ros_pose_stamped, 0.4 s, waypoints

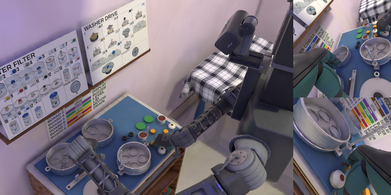R 390 -119 33, 0 -28 -96, 100 -5 2, 32, tips 15 15 124, 15 79 125, 6 44 74, -10 40 66. L 602 213 245, 0 0 -100, -29 96 0, 96, tips 15 12 123, 21 -106 124, 4 -106 125, -13 -107 122. Base. Camera 156 933 1390, 23 -69 -68, -93 -37 7
right_pose: {position: {x: 0.3896, y: -0.1187, z: 0.0333}, orientation: {x: 0.719, y: 0.681, z: -0.095, w: 0.103}}
right_gripper: {position: 0.0318}
right_thumb: {thumb_x: 0.0152, thumb_y: 0.0146, thumb_z: 0.1240}
right_index: {index_x: 0.0147, index_y: 0.0790, index_z: 0.1251}
right_middle: {middle_x: 0.0064, middle_y: 0.0436, middle_z: 0.0742}
right_ring: {ring_x: -0.0103, ring_y: 0.0404, ring_z: 0.0664}
left_pose: {position: {x: 0.6023, y: 0.2130, z: 0.2453}, orientation: {x: -0.146, y: 0.989, z: 0.000, w: 0.000}}
left_gripper: {position: 0.0960}
left_thumb: {thumb_x: 0.0150, thumb_y: 0.0120, thumb_z: 0.1231}
left_index: {index_x: 0.0211, index_y: -0.1057, index_z: 0.1242}
left_middle: {middle_x: 0.0040, middle_y: -0.1062, middle_z: 0.1253}
left_ring: {ring_x: -0.0126, ring_y: -0.1069, ring_z: 0.1215}
base: {forward: 0.0000, left: 0.0000, turn_left: 0.000}

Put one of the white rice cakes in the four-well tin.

right_pose: {position: {x: 0.3898, y: -0.1187, z: 0.0284}, orientation: {x: 0.719, y: 0.681, z: -0.094, w: 0.103}}
right_gripper: {position: 0.0241}
right_thumb: {thumb_x: 0.0152, thumb_y: 0.0206, thumb_z: 0.1240}
right_index: {index_x: 0.0147, index_y: 0.0740, index_z: 0.1251}
right_middle: {middle_x: 0.0060, middle_y: 0.0437, middle_z: 0.0738}
right_ring: {ring_x: -0.0103, ring_y: 0.0404, ring_z: 0.0665}
left_pose: {position: {x: 0.6022, y: 0.2131, z: 0.2454}, orientation: {x: -0.146, y: 0.989, z: -0.001, w: 0.000}}
base: {forward: 0.0000, left: -0.0001, turn_left: 0.000}
